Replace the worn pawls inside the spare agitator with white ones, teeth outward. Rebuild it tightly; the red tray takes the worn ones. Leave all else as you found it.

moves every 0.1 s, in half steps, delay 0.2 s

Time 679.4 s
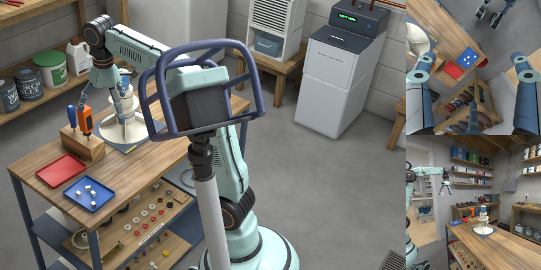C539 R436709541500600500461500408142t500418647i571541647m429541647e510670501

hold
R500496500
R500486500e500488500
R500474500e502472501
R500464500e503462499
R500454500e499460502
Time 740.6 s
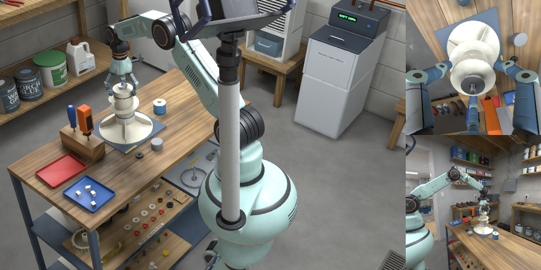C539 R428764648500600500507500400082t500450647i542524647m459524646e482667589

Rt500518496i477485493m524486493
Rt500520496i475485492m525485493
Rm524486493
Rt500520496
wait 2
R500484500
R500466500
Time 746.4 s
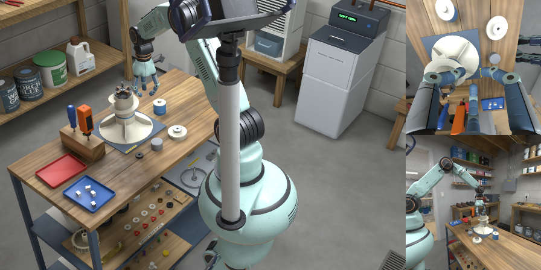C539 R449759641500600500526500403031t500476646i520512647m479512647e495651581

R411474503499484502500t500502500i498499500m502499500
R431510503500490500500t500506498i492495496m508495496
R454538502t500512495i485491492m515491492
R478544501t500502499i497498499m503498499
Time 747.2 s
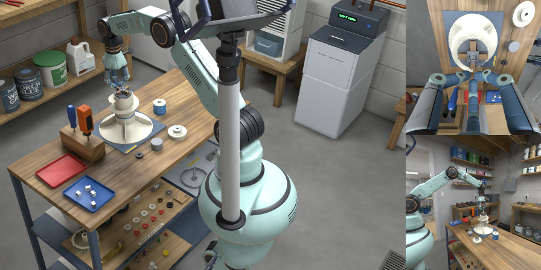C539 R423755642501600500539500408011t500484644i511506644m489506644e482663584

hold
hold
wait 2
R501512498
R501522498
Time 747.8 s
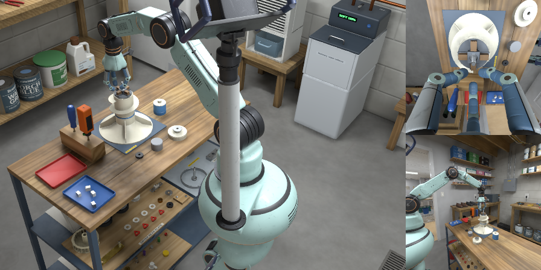C539 R423756642500600500539500408024t500480647i517510647m483510647e482664584

R500526500500502500500
R500524500
R500522500
R498518499
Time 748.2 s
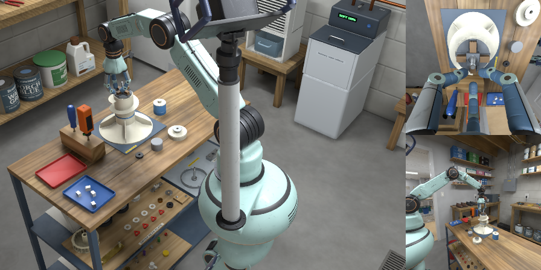C539 R423760642500600500539500408024t500480647i517510647m483510647e481665585

R500510500
hold
hold
Rt500506500i496498500m504498500
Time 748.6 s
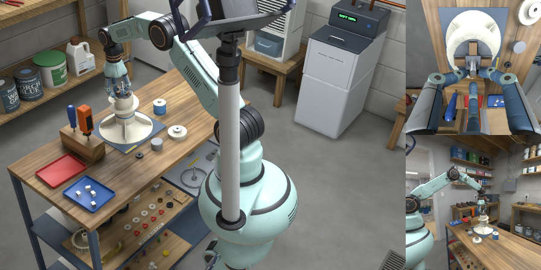C539 R423764642500600500539500408024t500480647i517510647m483510647e480666586

hold
Ri495498500m505498500
Rt500503498i496498498m504498498
Rt500507497i492495496m508495496
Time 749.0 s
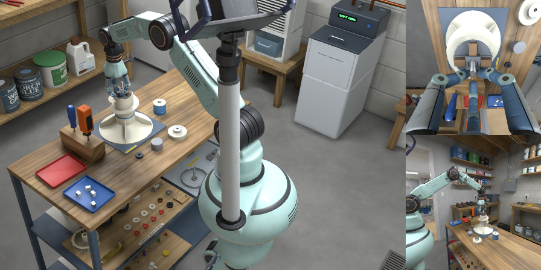C539 R423764642500600500539500408016t500485647i515508647m485508647e480666586

Rt500510495i488493493m512493493
Ri488492493
Rt500509496
Rt500505498i494494497m501500500
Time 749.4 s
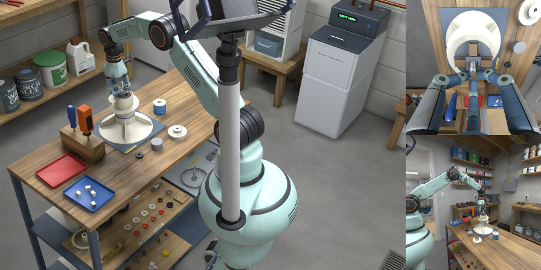C539 R423764642500600500539500408007t500488646i512508646m493504643e480666586

R500498500
R500486500t500504498i495494497
R499470497t500502499i498496498m498501500
R498448495
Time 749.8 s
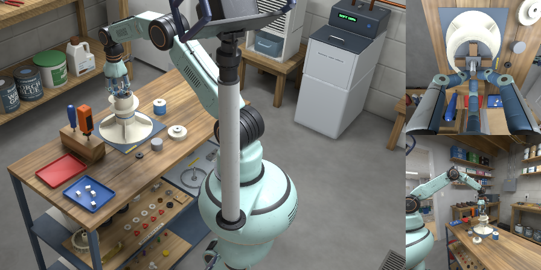C539 R423763642500600500539500408008t500487646i512508646m492505644e480666586

R492432488t500503499i497495498m501500500
R473440458500508500500t500506497i493493496m504497498
R452458425500518500500t500507497m505497498
R440472407498534499500t500508496i492493495m505497497
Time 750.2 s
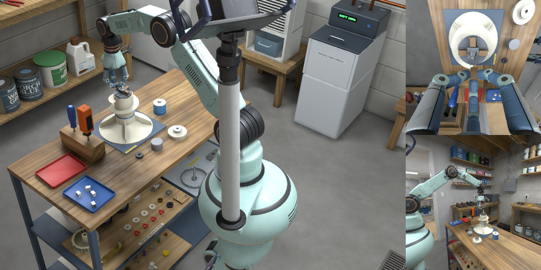C539 R422751640500600500538500407009t500487646i512508646m491505644e482662583

R439480404498546499500
R439486404500552500500t500508496i491492494m505497497
R439488404500556500500t500509496i489491494m507496497
R438496401497560501500t500510495i489490493m507496496
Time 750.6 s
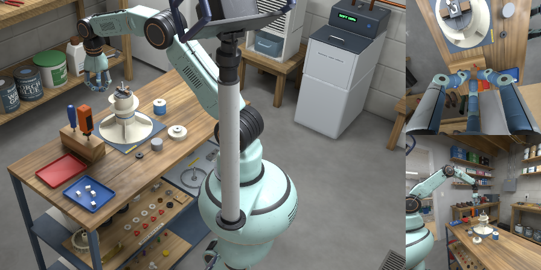C539 R409745619500600500510500401007t500487646i512507646m493504643e479658573

R437510403497562501500
R440528407500564500500
R443544410500568500500
R448562419497568501500
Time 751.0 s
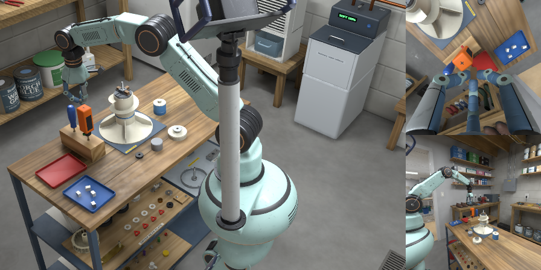C539 R395746598500600500465501406006t500487646i512507646m493504643e473659564

R454576430499566502500
R460590441499562502500
R466598448499558502500
R470602454499554502500
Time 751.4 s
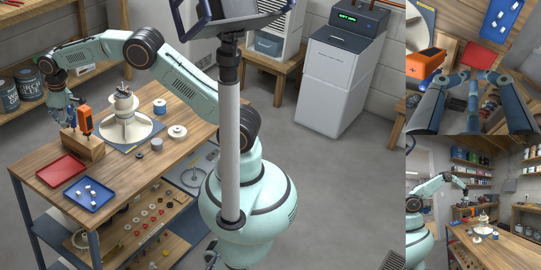C539 R384761580501600500424501435006t500487646i512507646m493504643e464666557

R471602457499550502500
R475598463499536502500
R480590470500520500500
R487578479500508500500i490490493
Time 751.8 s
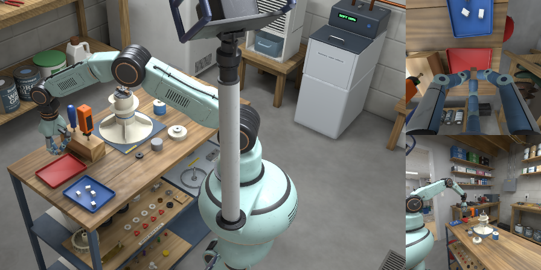C539 R377783570500600500405500470006t500487646i512507646m493504643e455679554

R492568488t500508496i492491495m505497497
R497552497t500509496i491490494m506497496
R498540499499500502500t500507497i494492496m502499499
R500522500
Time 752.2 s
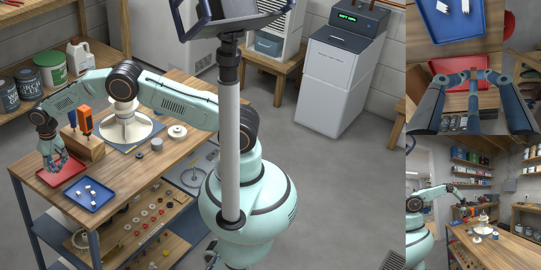C539 R375800566501600500403501475007t500487646i512507646m493504643e449692552

hold
Rm503498498
hold
hold
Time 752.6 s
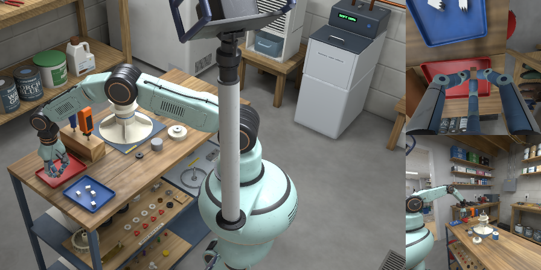C539 R375804566500600500403500475007t500487646i512507646m493504644e448695552

R497514501
R497530501
R498534499
R500528500t500506498i495494497m502499499
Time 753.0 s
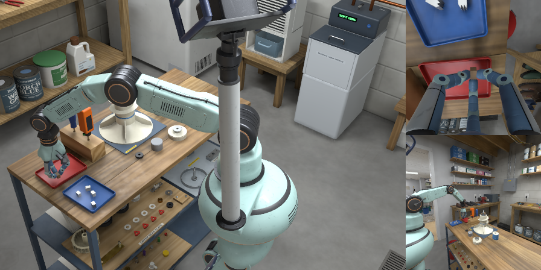C539 R375806566500600500403500475007t500487646i512507646m493504643e448696552

R500516500t500502499i498498499m501500500
Rt500499500i501501500m499501500
R500502500t500497500i503501500m497502500
Rt500495500i504502500m496502500
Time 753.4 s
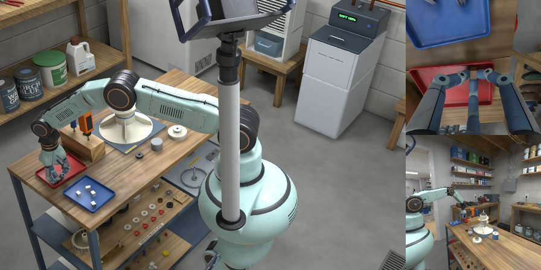C539 R374811566500600500403500475008t500486647i513507646m493504644e447701552

Rm496502500
Ri502501500m496502501
Rt500498500i501501500m495502502
Rt500499500m495503502
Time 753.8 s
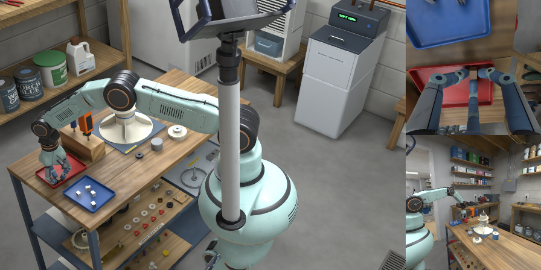C539 R375811566500600500403500475017t500481647i516509646m489506644e447701552

hold
hold
R500484500m498501501
R503468497
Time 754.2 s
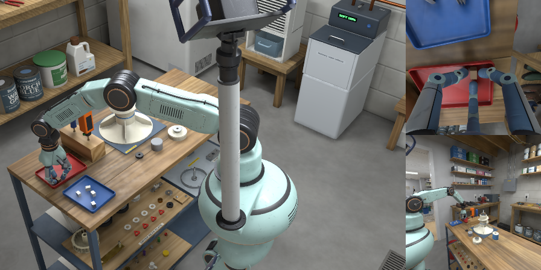C539 R375811566500600500403500475022t500480647i517510646m484509646e447701552

R518454488
R537450475
R561462455
R582480437
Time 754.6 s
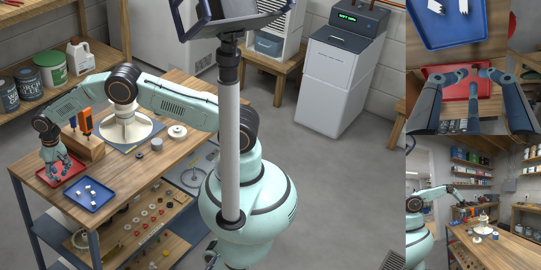C539 R377804564500600500403500475023t500480647i517510646m483510646e448694552

R581498439
R570510450
R542522468
R517528486
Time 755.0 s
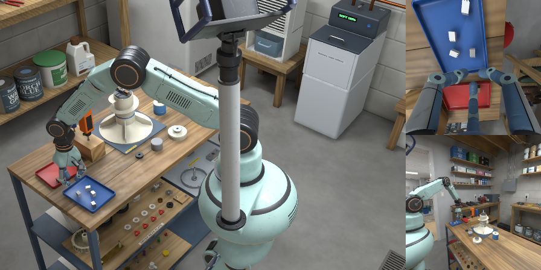C539 R394800552499600500403499475023t500480647i517510646m483510646e455676546

R506522496
hold
hold
hold
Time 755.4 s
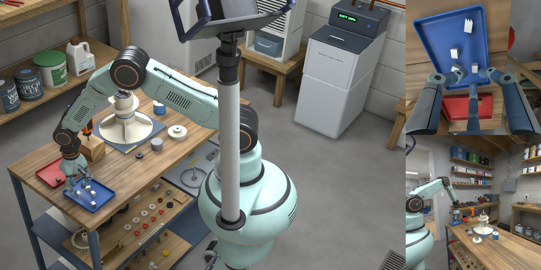C539 R398805549500600500403500475023t500480647i517510646m483510646e455676544

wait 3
R496510498
R495522496
R497526497
R498522499
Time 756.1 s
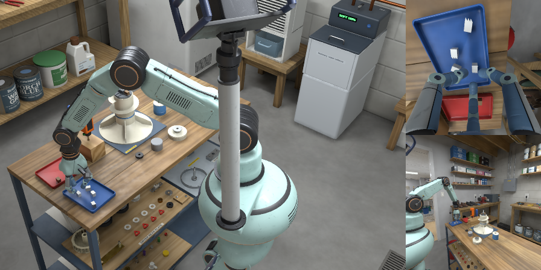C539 R398805549500600500403500475023t500480647i517510646m483510646e454676544

R500514500
hold
hold
Rt500505500i496498500m504498500
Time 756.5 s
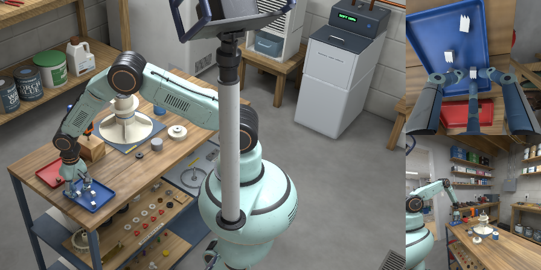C539 R397810548500600500403500475023t500480647i517510646m483510646e453680544

hold
Rt500505500i496498500m504498500
Rt500503499i497498499m503498499
Rt500506497i493495496m508496496
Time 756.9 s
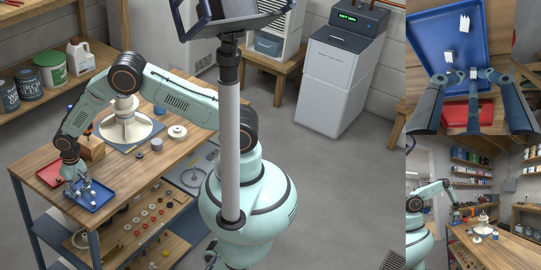C539 R397810548500600500403500475016t500485647i514508646m486508647e453680544

Rt500510495i488493493m512493493
Rt500510495i488492493m511493494
Rm508495496
Rt500506497i493494496m503498498
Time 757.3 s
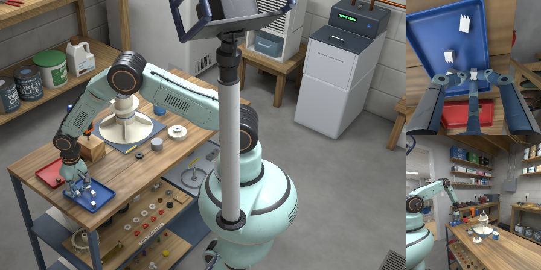C539 R397810548500600500403500475008t500487646i511508645m492505644e453680544

R500498500
R500486500
R500470500i494493496m504498498
R501450503
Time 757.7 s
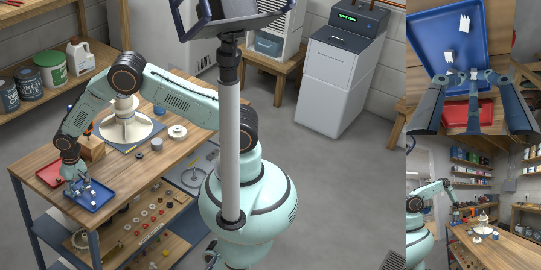C539 R397810548500600500403500475008t500487646i511508645m491505644e453680544

R507434509
R524428534500494500500
R541434561500484500500
R551442579500468500500
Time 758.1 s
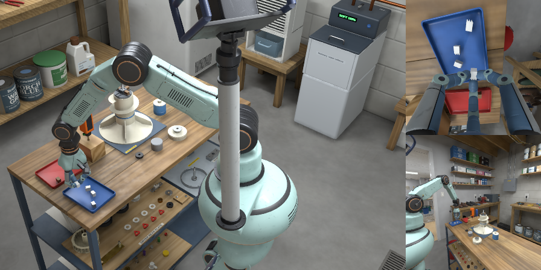C539 R398798550500600500403500475008t500487646i511508645m491505644e457672544

R557450584501454498500t500507497i492492495m506497497
R559454586501446498500t500508496i490491494m508496496
R559454586501444498500t500509496
R559454586501444498500
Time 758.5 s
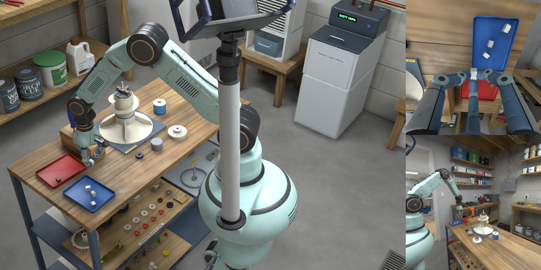C539 R410785567499600500414499449008t500487646i511507645m492505644e467660552

R558454588501444498500
R555454589503446499500
R551454589503446499500
R543454593501444498500
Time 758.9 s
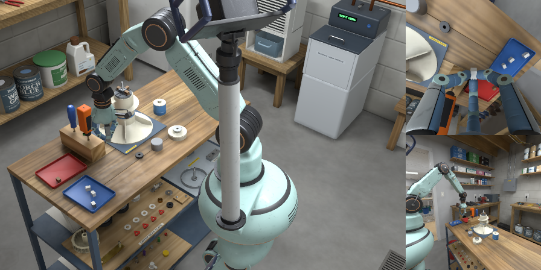C539 R423775587500600499443499418007t500487646i512507646m492505644e478652560

R534454598501442498500
R521456603501438498500
R505458605500434500500
R485464605502434501500i490490494
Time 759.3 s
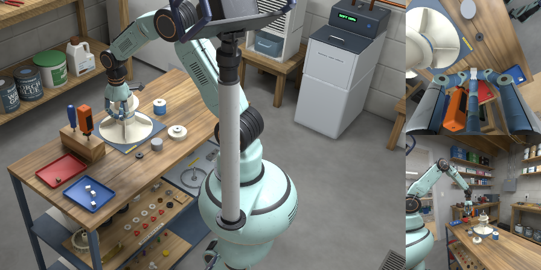C539 R431764608500600500483500402007t500487646i512507646m492505644e487648566

R472468601503438499500
R465474596503452499500
R467482582502472501500
R477496558502486501500
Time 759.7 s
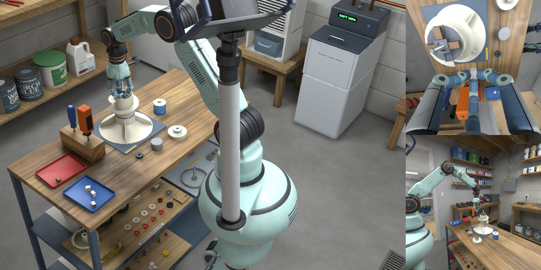C539 R428756631500600500530499405007t500487646i512507646m493505644e486654576

R486508533
R494508515t500508496i492491494m504497497
Rt500506497i494493495m502498498
R500502500
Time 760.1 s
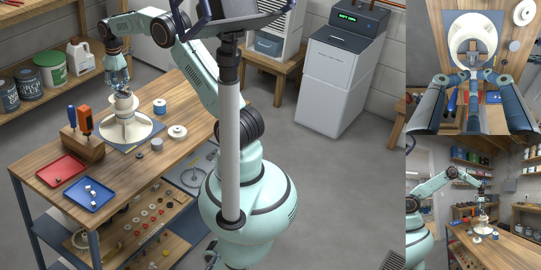C539 R423756642500600500539500408007t500487646i512507646m493505644e482663584

hold
hold
hold
hold
R501508498508500497500
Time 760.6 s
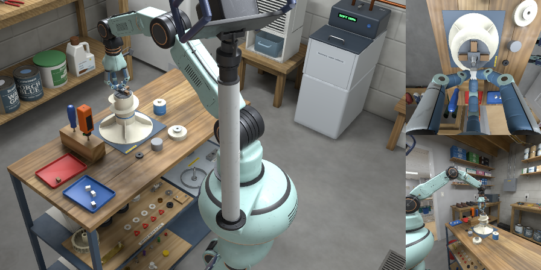C539 R423756642500600500539500408008t500487646i512507645m492505644e482664584

R499518497514502493500
R499522497511502494500
R500522500
R501518503
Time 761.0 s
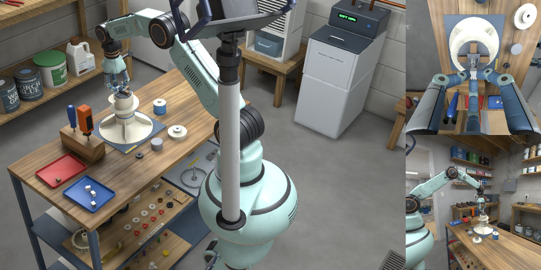C539 R423759642503600507538505408008t500487646i512507645m492505644e481663583

R501516503
R502514501
R502512501
hold
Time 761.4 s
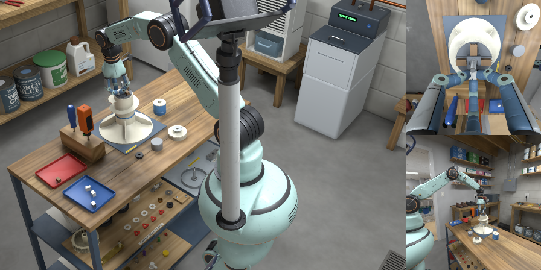C539 R423763642504600508538506408008t500487646i512507645m492505644e480664583

R500502500
hold
Rt501507496m502498499
Rt501506497i495495497m501499499
Rt500502499i498498499m501500500
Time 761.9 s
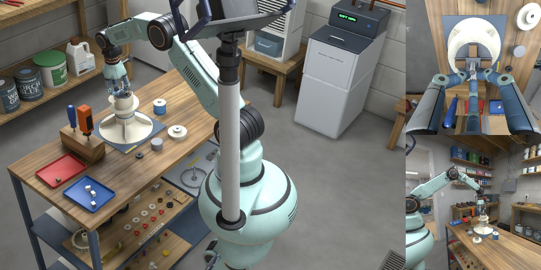C539 R423764642504600508538506408008t500487646i512506645m492505643e479665584

Rt500499500i501501500m499501500
Rt500497500i503502500m497502500
Rt500496500i503502500m497502500
hold
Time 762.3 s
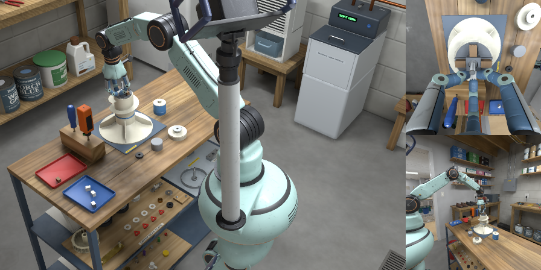C539 R423764642504600508538506408010t500486646i513507645m491505644e479665584

Rt500497500m497501501
Ri501501501m496502502
R500498500m496502502
R500488500
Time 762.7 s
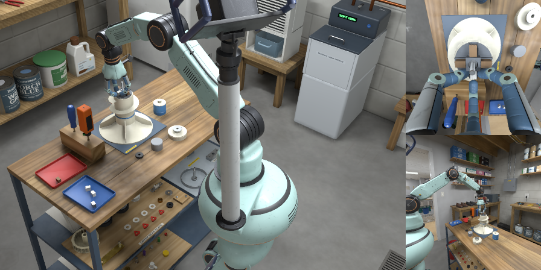C539 R423764642504600508538506408017t500481646i515509645m488507644e479665584

R497476501500504500500
R491474507500526500500
R481478514497552501500i501500500m499501500
R480486515497576503500m498501501
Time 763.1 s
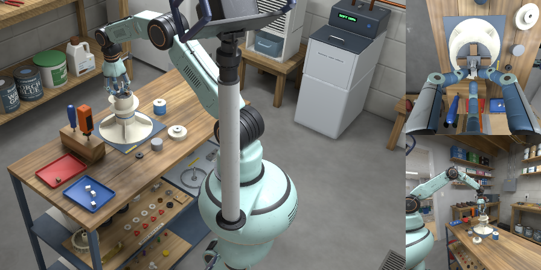C539 R423761643504600508534506406021t500481646i516510646m485509646e480664583

R484492517496592505500t500499501
R490492518496598505500
R497494518498600506500
R502496520499600506500
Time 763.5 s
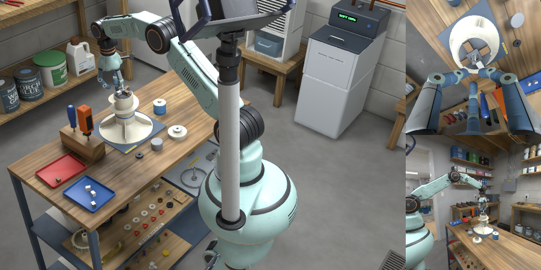C539 R419758646504600502474503403023t500480647i517510646m483510647e478670586

R508496523499596506500
R513496525500578504500
R515498522501552503500
R510498513500528500500
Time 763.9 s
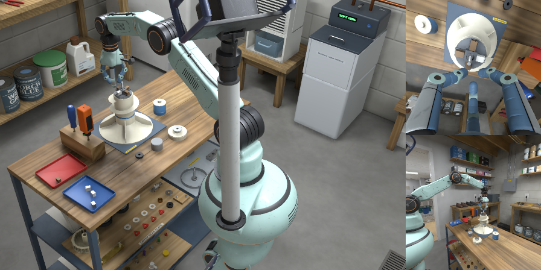C539 R420756651501600500416501446023t500480647i517510646m483510647e478673590

hold
hold
hold
hold
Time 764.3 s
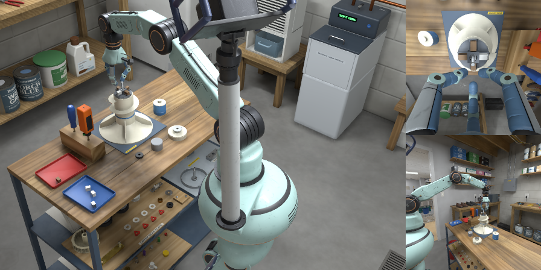C539 R422756653501600500408500462023t500480647i517510646m483510647e480673591

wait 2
R500512500
R500522500
R500526500
R500524500
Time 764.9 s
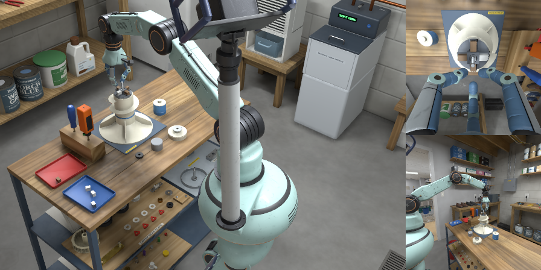C539 R422758653501600500408500461023t500480647i517510646m483510647e479673591

R498522499
R498518499
R500512500
hold
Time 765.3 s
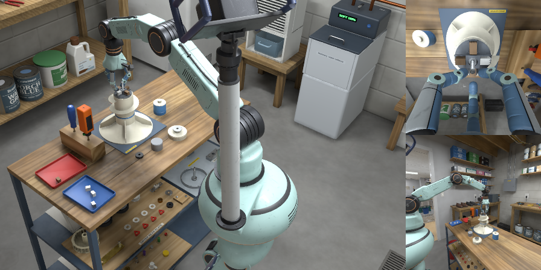C539 R421763653501600500408500461023t500480647i517510646m483510647e479675592

hold
Rt500506500i496498501m504498500
hold
Ri496498500m504498500
Rt500504498i496498498m504498498
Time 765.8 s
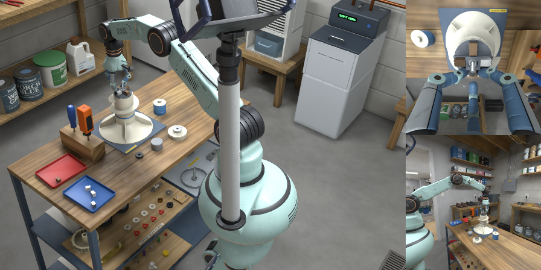C539 R421764653501600500408500461022t500481647i517509646m483509647e478676592

Rt500501500i498499500m502499500
Rt500501500i499499500
Ri499499499
Rt500505497i494496496m505497497
